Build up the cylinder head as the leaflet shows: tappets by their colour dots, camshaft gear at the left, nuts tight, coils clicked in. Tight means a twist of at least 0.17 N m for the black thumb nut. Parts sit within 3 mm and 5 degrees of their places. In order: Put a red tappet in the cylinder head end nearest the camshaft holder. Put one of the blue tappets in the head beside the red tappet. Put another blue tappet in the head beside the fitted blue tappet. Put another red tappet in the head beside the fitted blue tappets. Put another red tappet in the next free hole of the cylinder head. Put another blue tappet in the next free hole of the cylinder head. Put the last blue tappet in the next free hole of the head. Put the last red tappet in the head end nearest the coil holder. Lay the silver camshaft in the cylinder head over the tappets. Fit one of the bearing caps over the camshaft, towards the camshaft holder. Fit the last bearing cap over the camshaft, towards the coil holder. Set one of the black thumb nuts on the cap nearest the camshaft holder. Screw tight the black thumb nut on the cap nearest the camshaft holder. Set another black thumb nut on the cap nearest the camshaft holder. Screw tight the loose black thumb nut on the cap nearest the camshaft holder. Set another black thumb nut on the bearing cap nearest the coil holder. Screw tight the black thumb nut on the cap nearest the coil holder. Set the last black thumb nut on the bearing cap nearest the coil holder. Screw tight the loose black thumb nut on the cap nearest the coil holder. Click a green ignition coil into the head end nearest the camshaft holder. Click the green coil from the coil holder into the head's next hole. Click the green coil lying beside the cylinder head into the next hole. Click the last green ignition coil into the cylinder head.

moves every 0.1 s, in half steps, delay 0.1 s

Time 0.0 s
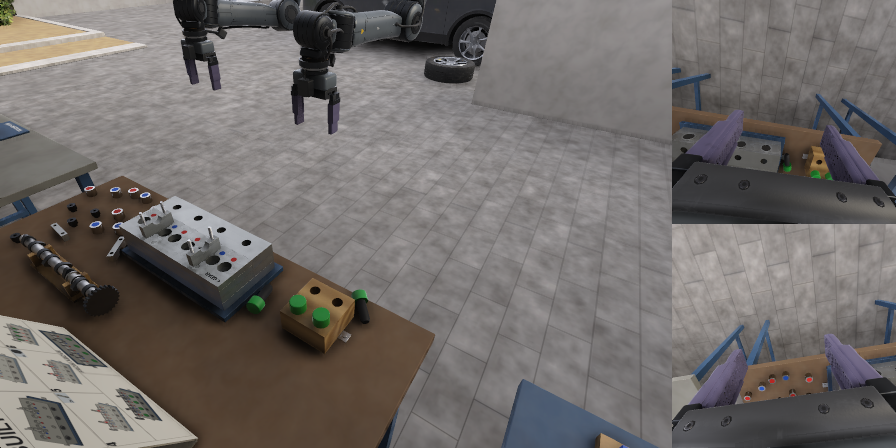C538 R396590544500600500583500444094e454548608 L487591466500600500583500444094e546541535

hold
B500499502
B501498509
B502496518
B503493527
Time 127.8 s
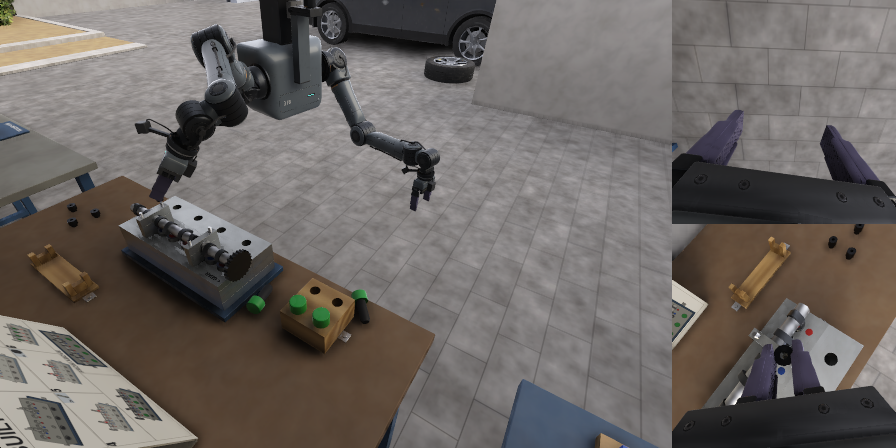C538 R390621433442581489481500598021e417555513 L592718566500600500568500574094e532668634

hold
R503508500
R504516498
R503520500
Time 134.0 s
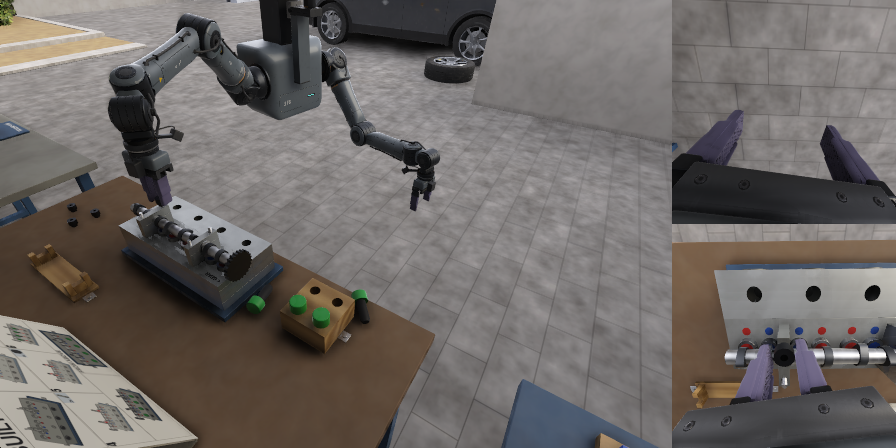C538 R392626433500600500591500459029e407550518 L592718566500600500568500574094e532668634

hold
hold
hold
hold
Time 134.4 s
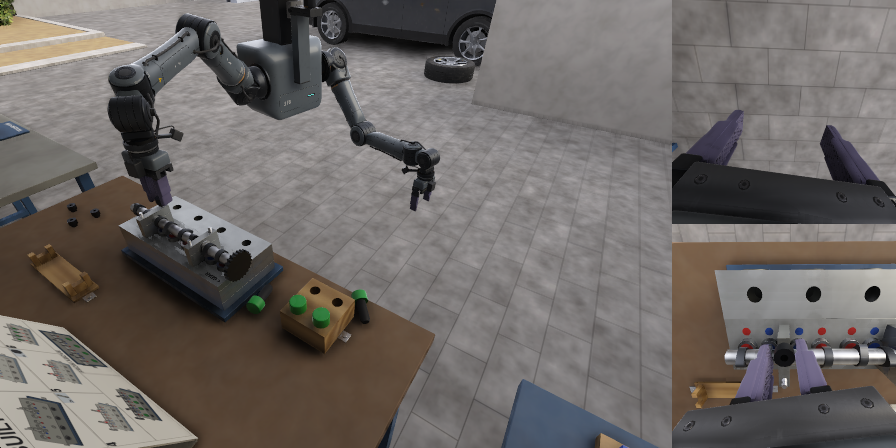C538 R392626433500600500591500459025e407550518 L592718566500600500568500574094e532668634

hold
R500500500500508500500
R500500500500546500500
R500500500500586500500
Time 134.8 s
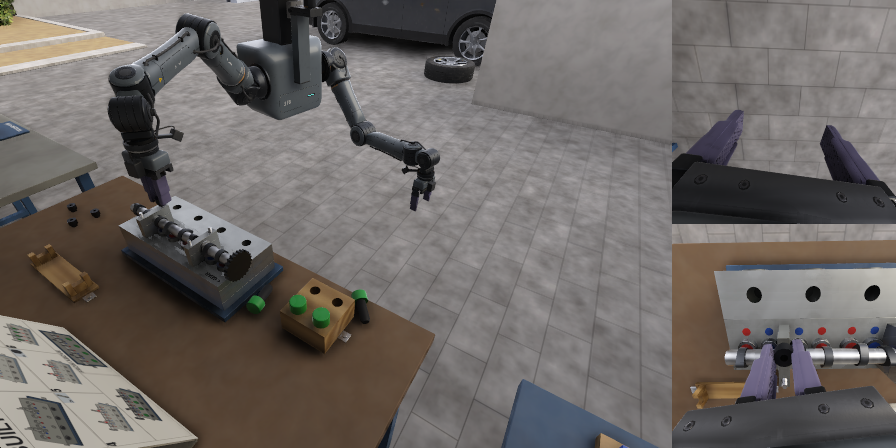C538 R392626433500600500590500457022e407549518 L592718566500600500568500574094e532668634

R500500500500602500500
R500500500500606500500 L500500500
R500500500500606500500
R500500500500606500500
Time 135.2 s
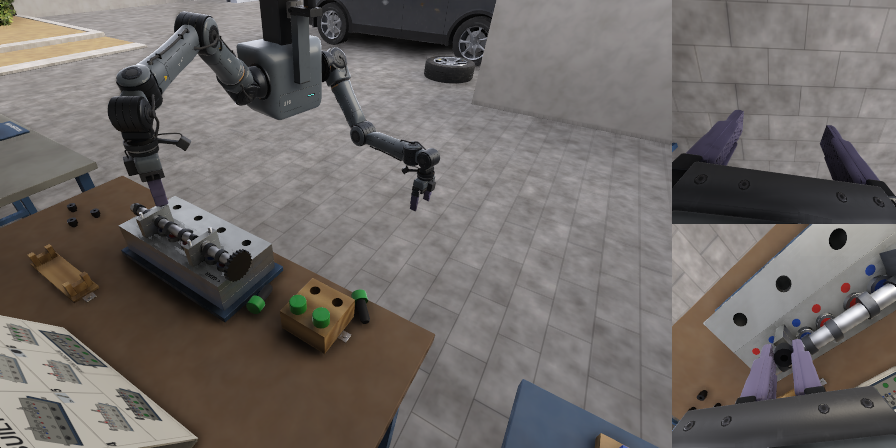C538 R392626433500600500539500408022e406548519 L592718566500600500568500574094e532668634

R500500500500604500500
R499500502500604500500
R499500502500606500500
R499500502500606500500e485510493
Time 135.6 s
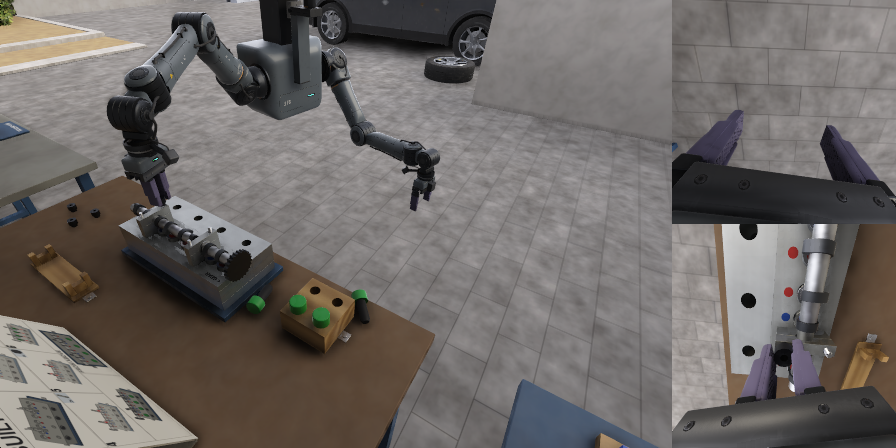C538 R392626433500600500460500408022e404548520 L592718566500600500568500574094e532668634

R499500502500604500500
R499500502500606500500
R500500503500606500500
R500500503500606500500
